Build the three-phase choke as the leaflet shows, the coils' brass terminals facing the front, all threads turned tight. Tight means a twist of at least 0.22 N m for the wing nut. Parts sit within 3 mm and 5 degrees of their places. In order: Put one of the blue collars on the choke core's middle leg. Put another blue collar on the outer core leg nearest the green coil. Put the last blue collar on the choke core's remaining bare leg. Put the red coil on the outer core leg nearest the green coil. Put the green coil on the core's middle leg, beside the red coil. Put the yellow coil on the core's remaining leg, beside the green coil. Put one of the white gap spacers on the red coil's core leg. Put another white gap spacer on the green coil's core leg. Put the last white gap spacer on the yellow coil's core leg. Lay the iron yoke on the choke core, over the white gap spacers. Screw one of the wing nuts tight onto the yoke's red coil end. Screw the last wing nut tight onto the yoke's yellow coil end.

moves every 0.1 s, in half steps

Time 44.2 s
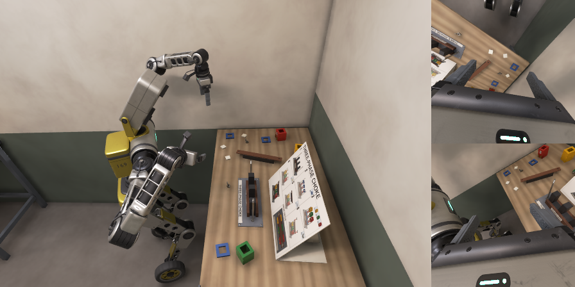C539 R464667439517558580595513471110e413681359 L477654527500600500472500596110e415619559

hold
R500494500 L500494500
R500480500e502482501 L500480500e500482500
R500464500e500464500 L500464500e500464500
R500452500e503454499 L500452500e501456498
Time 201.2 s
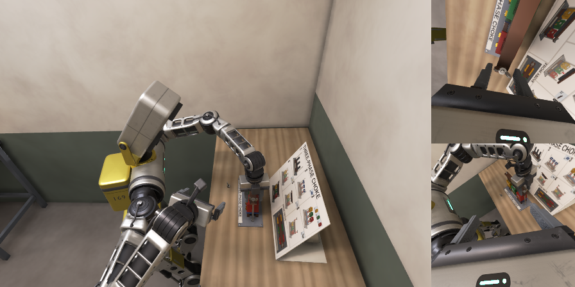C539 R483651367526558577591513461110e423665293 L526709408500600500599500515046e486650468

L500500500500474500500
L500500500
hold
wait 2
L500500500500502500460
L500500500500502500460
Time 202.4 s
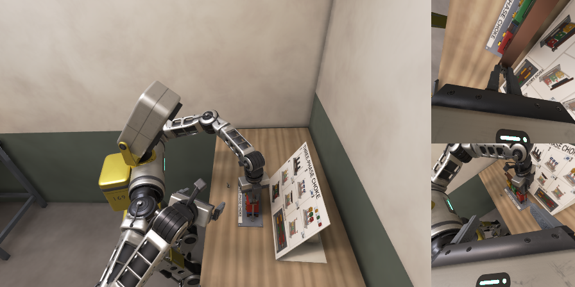C539 R483651367526558577591513460110e423665293 L525709408500600500598500522015e486650468

L502500501500588500500
L502500501500610500500
L502500501500618500500
L502500501501620498500
L502500501501620498500
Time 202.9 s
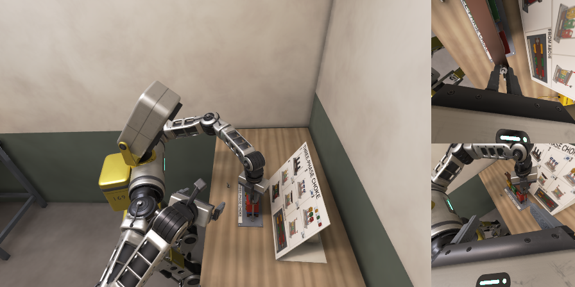C539 R483651367526558577591513460110e423665293 L525709408500600500573500431015e486653469

L502500501500620500500
L502500501500620500500
L502500501498620499500
L503500499498622499500
L503500499500622500500
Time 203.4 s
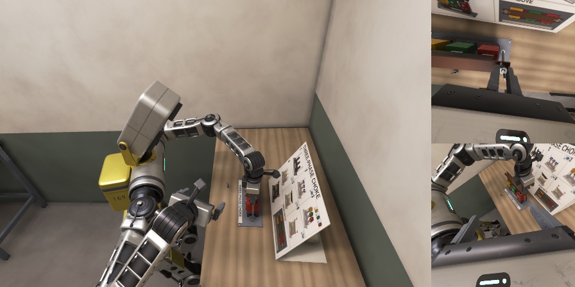C539 R483651367526558577591513460110e423665293 L525709408500600500470500405015e487655469

L503500499498620499500
L503500499498620499500
L503500499498620499500
L503500499498620499500
L503500499498620499500
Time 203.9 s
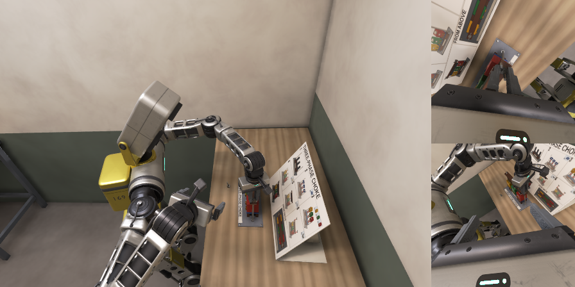C539 R483651367526558577591513460110e423665293 L525709408500600500401500485015e487657469

L503500499498620499500
L503500499501620498500
L503500499499620497500
L503500499498622499500
L501500498500622500500
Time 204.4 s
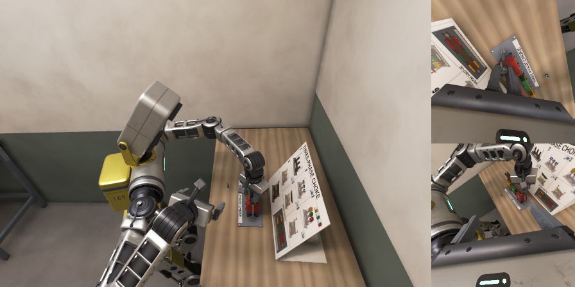C539 R483651367526558577591513460110e423665293 L525710408500600500443500582015e487658469

L500500500500620500500
L500500500498620499500
L502502501498620499500
L502502501500620500500
L502502501500612500500
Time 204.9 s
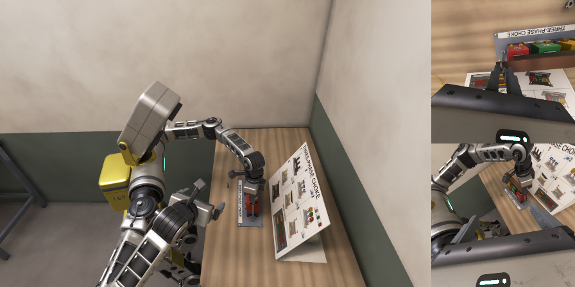C539 R483651367526558577591512460110e423665293 L525710408500600500549500587015e488659469

L502500501500572500500
hold
hold
hold
L502500501500450500531
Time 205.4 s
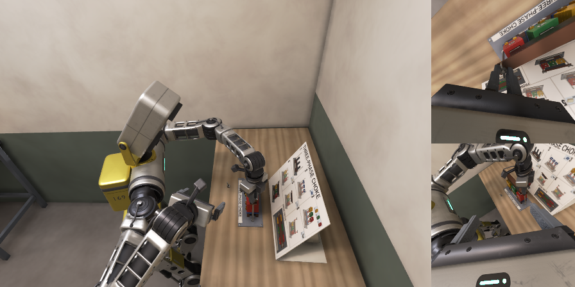C539 R483651367526558577591513460110e423665293 L525710408500600500574501567015e488660469

L502500501500400500500
L500500500500380500500
L498502499500380500500
L498500499500380500500
L500500500500380500500
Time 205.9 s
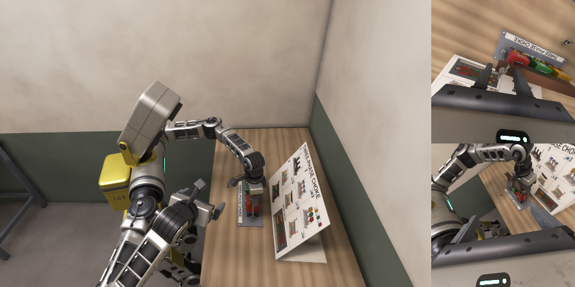C539 R483651367526558577591513460110e423665293 L526710408500600500481500598046e488659470

L500500500500380500500
L500500500500380500500
L500500500499380502500
L500500500499380502500
L500500500500380500500
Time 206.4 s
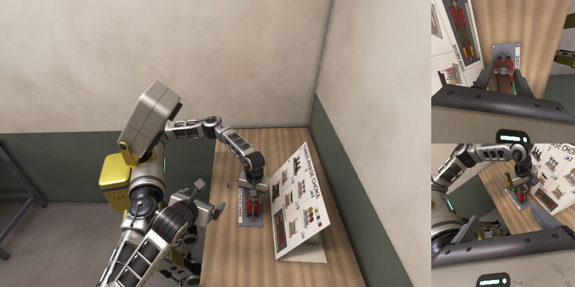C539 R483651367526558577591513460110e423665293 L526710408500600499403500526046e487658470

L500500500500380500500
L500500500500380500500
L500500500500380500500
L500500500500380500500e499488497
L500500500500380500500
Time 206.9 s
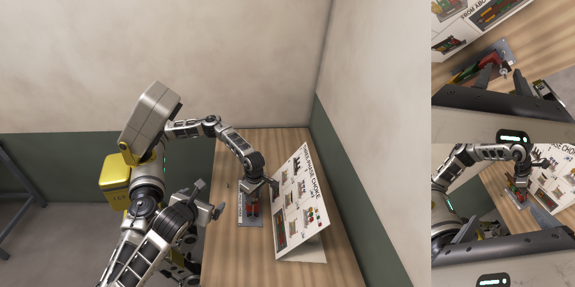C539 R483651367526558577591513460110e423665293 L526710408500600500434500425046e487656469

L500498500500380500500
L500500500499380502500
L500500500499380502500
L500500500500380500500
L500500500502380501500
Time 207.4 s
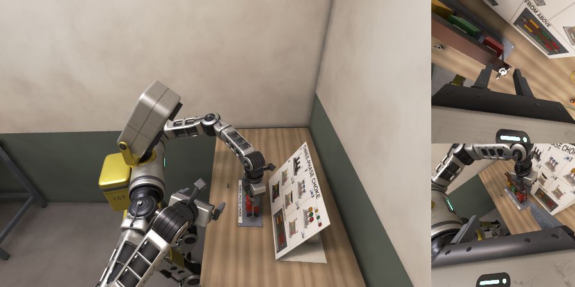C539 R483651367526558577591513460110e423665293 L526710408500600499539499408046e487654469

L500500500502380501500
L500500500500380500500
L500500500500380500500
L500500500500380500500
L500500500500388500500
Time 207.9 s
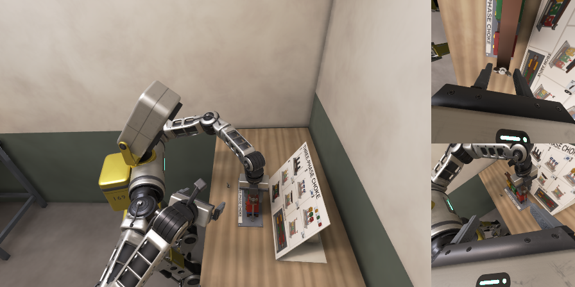C539 R483651367526558577591513460110e423665293 L526710408500600500600500495046e486651469

L500500500500430500500
L500500500500474500500
L500500500
hold
L500500500500502500460
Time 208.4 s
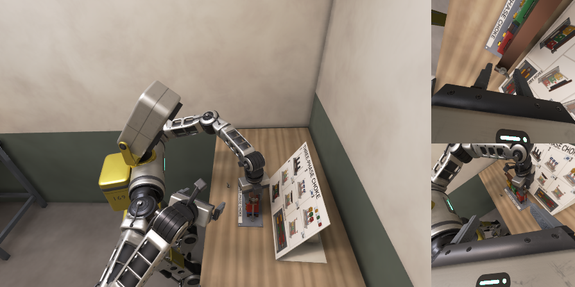C539 R483651367526558577591513460110e423665293 L526710408500600500596500526046e486650468

L500500500500502500460
L500500500500502500465
L502500501500502500500
L502500501500502500500
L502500501500504500500
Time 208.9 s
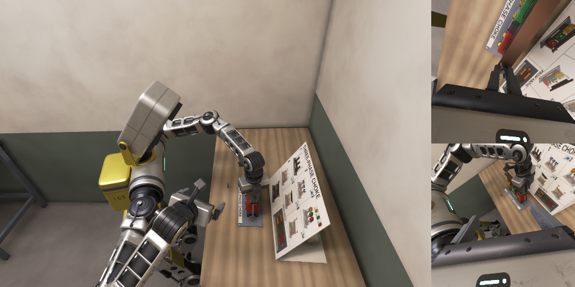C539 R483651367526558577591513460110e423665293 L525710408500600500597500524015e486650468

L502500501500510500500
L502500501500548500500
L502500501500590500500
L502500501500612500500
L502500501500618500500
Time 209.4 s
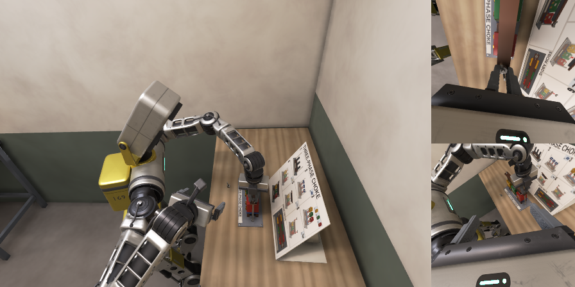C539 R483651367526558577591513460110e423665293 L525710408500600500595500469015e486652469

L502500501500620500500
L502500501500620500500
L502500501500620500500
L502500501500620500500
L502500501500620500500
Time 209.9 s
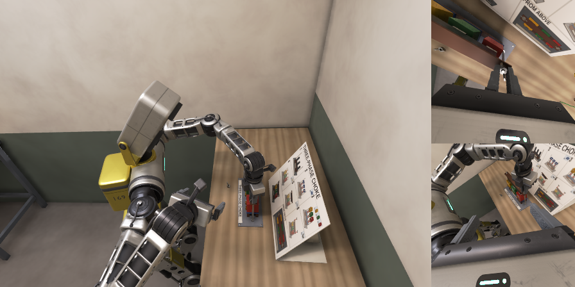C539 R483651367526558577591513460110e423665293 L525710408500600500514500401015e487654469

L502500501498620499500
L503500499498622499500
L503500499500622500500
L503500499500620500500
L503500499498620499500
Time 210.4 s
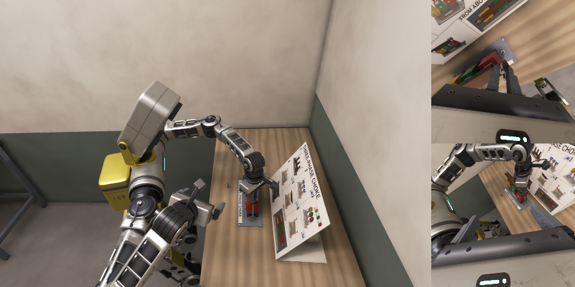C539 R483651367526558577591512460110e423665293 L525710408500600500417500444015e487656469

L503500499498620499500
L503500499498620499500
L503500499500620500500
L503500499500620500500
L503500499498620499500
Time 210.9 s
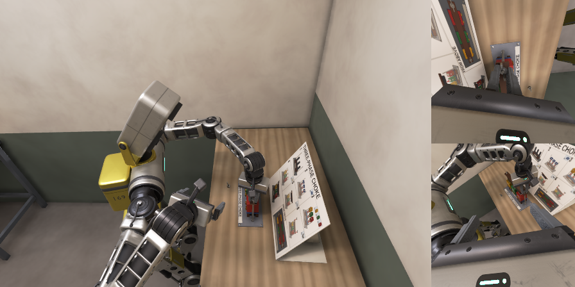C539 R483651367526558577591512460110e423665293 L525710408500600500413500550015e487658469

L503500499498620499500
L502500501498620499500
L502500501499622497500
L502500501501622498500
L502500501500620500500
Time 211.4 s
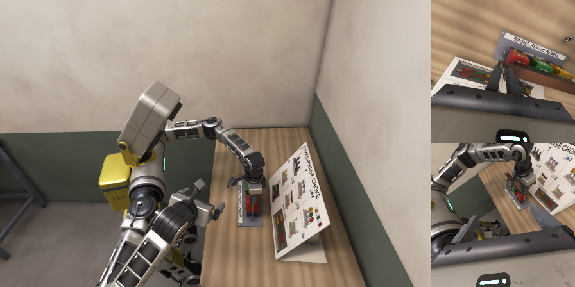C539 R483651367526558577591513460110e423665293 L525710408500600500507500600015e488659470

L502500501500620500500
L502500501500612500500
L502500501500570500500
L502500501500526500500
hold
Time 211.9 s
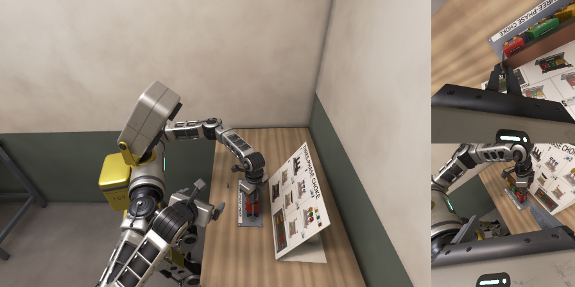C539 R483651367526558577591513460110e423665293 L525710408500600500574500567015e488660469

hold
L502500501500450500531
L502500501500400500500
L500500500500380500500
L498500499500380500500
